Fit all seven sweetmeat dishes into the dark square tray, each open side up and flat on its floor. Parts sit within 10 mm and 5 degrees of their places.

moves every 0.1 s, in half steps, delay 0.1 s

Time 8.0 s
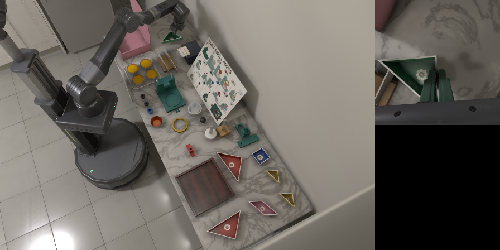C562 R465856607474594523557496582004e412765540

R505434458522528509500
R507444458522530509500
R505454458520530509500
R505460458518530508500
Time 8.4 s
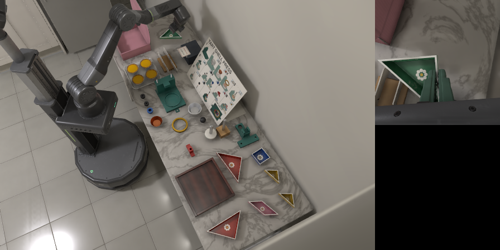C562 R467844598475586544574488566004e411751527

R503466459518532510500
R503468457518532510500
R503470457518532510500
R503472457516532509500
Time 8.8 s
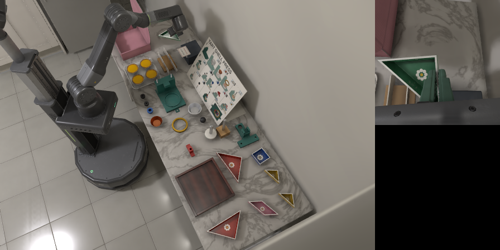C562 R468839591481579558587486548004e410743519

R503476459514534509500
R503480459515534507500
R501482458515534507500
R501482456514534509500
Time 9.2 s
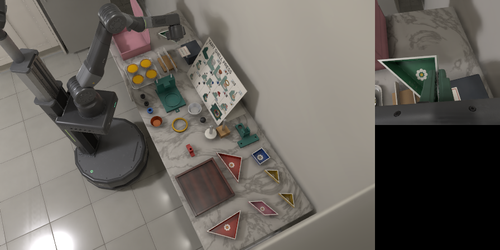C562 R469834581494570571597488520004e405734507

R501484458512534508500
R501486458512534508500
R499488458512536508500
R499488456510536507500
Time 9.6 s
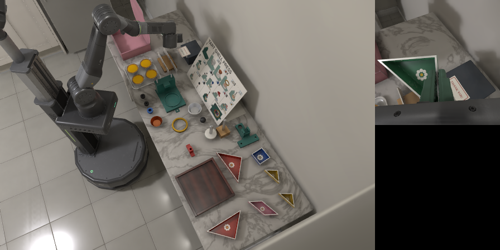C562 R470832574508564577600492496004e402730502

R497490457510536507500
R497492457510536507500
R496494455510536509500
R496496455508536509500
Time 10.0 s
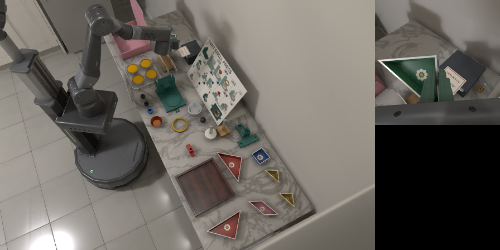C562 R470830563527559576594501466004e396724495

R494496454508536509500
R494498454508534509500
R492498453508536509500
R492498451506536508500
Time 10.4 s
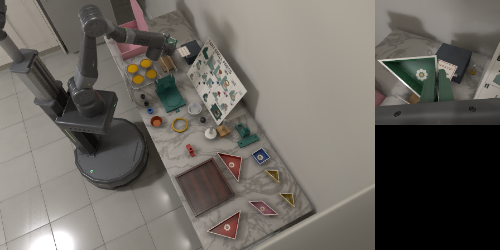C562 R469830554543557570581509442004e390721490

R491496451506536508500
R488498452506536508500
R486498451505536510500
R486498451505536510500
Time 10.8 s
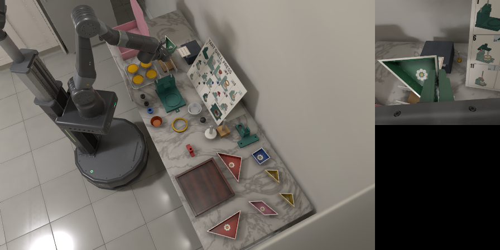C562 R467830543557558558562516423004e384718487

R486498451505536510500
R484500451505536510500
R482500452505536510500
R480500452503536509500
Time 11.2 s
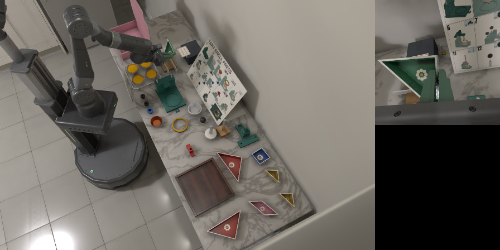C562 R464830533566561544538523410004e378716484

R478500451503536509500
R478500451505536510500
R477500453505536512500
R473502452504536514500
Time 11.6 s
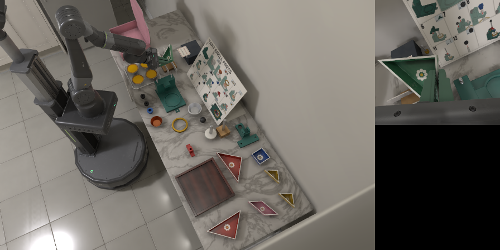C562 R460830524571564529514527405004e373714482

R473500452504536514500
R473500454506536513500
R470502455506536513500
R470502455506534513500
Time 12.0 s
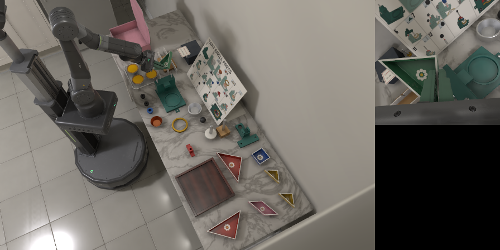C562 R454831514570570512486531406004e367713478

R470500455506534513500
R468502456506534514500
R467502458506534514500
R467500460506534514500
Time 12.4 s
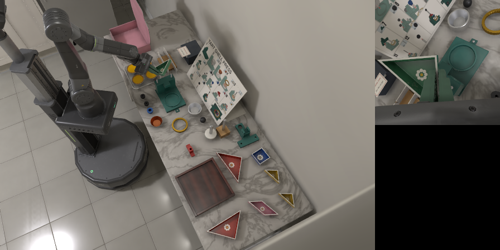C562 R447831505564577498459532414004e362712476

R465500459508534515500
R464502461508534515500
R465502464508534515500
R465502466508534515500
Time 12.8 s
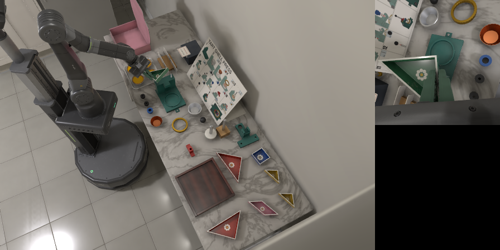C562 R439832495551585487433530432004e356711473

R466506468508532515500
R469512471508528513500
R476516478507522511500
R482518484504516508500
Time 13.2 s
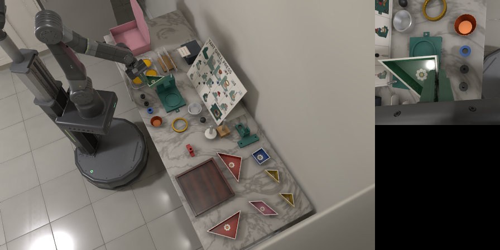C562 R432834490539590482418526449004e354711472

R490512491501510504500
R497504497
hold
hold
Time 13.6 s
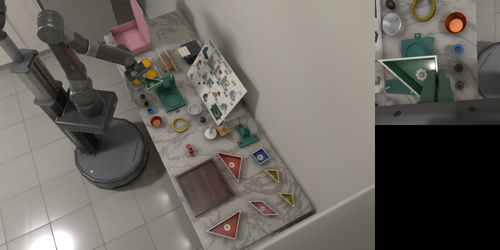C562 R431836489536591481415524453004e356711473

hold
hold
R502500501
R502502501
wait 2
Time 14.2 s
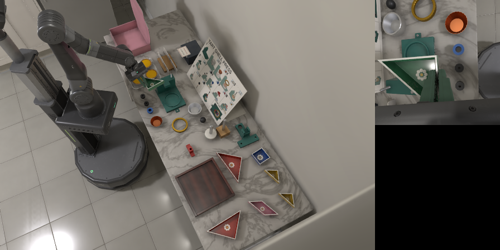C562 R432836489536591481415524453004e356711473

hold
B501498500
B503494500
B506488500
B509482500
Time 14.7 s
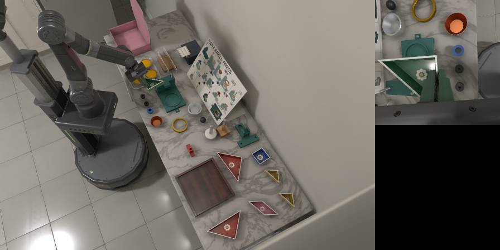C562 R432836487537591481415524453004e357711472

B512476500
B515470500
B518465500
B521460500
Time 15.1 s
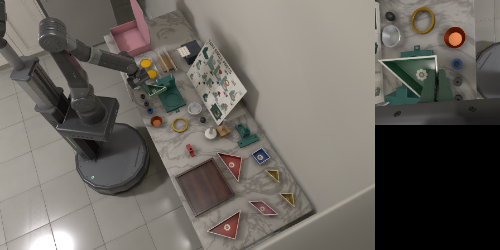C562 R436836476537591481415524453004e360711461

B523455500
B525450500
B527446500
B529443500
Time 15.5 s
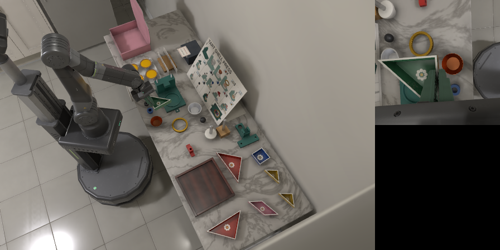C562 R443836454537591481415524453004e367711441

B530440500
B531437500
B532436500
B533435500
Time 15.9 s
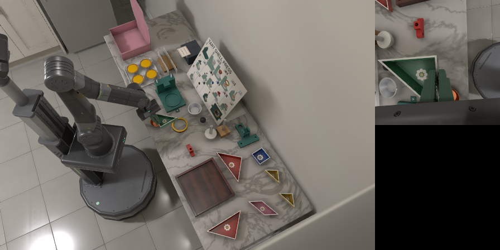C562 R453836427537591481415524453004e377711414

B533434500
B533434499
B533434499
B533436500
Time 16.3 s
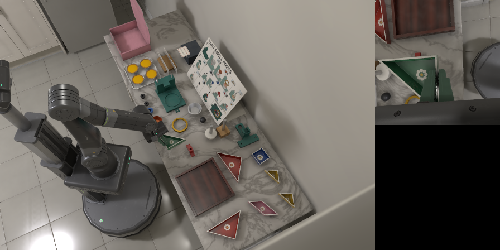C562 R463836396536591481415524453004e387711384

B532438500
B530440500
B528443500
B527446500
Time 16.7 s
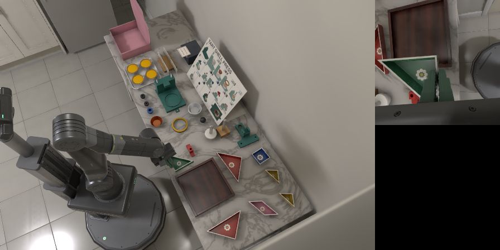C562 R473836368536591481415524453004e397711356

B525450500
B523454500
B520460500
B518465500
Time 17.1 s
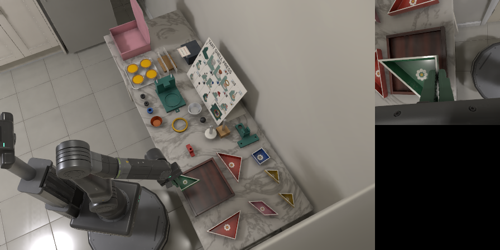C562 R481836344536591481415524453004e406711328

B515470500
B512476500
B509482500
B506488500
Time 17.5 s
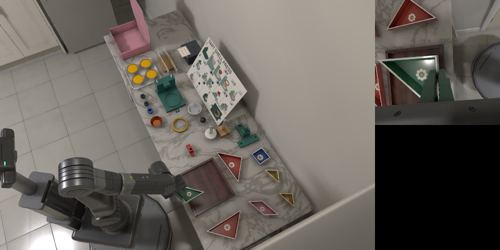C562 R485836333536591481415524453004e409711319

B503494500
R499498502
hold
hold
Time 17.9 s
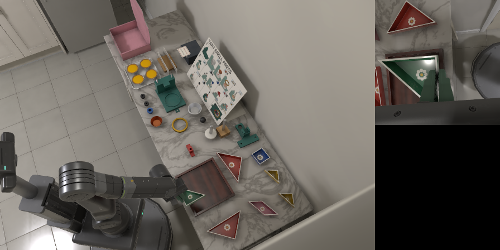C562 R486836331536591481415524453004e411711315

hold
R518508502499500504500
R536520505497500510500
R542546505496500518500
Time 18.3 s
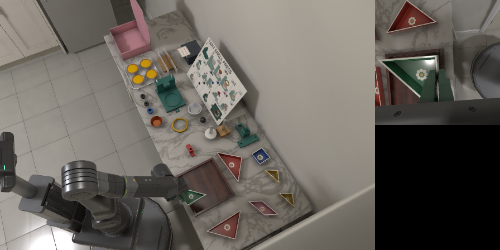C562 R489838332533592480414521453004e417712317

R537566503495500522500
R529580503496500518500
R520582502498500512500
R512580502498500506500
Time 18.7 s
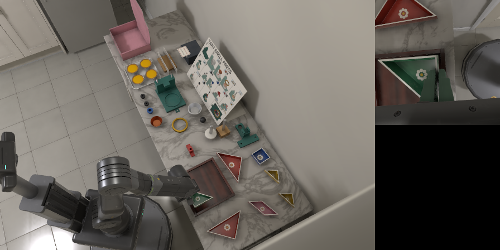C562 R496852333522595477412509453004e436716321

R506572502
R502558501
R500540500
R500520500
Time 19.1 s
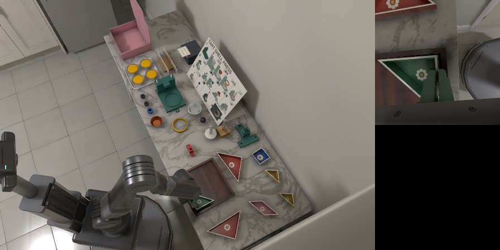C562 R497867333520595477412506453004e454724325

hold
hold
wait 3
R496498499
hold
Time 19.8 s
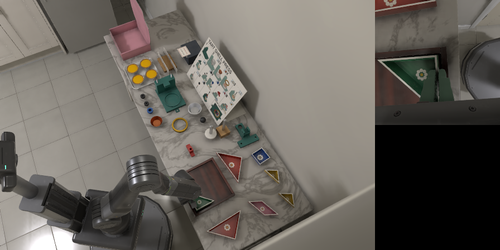C562 R497869333520595477412507453004e457726326

hold
hold
R498508499
R498516499503500499500
R498520499
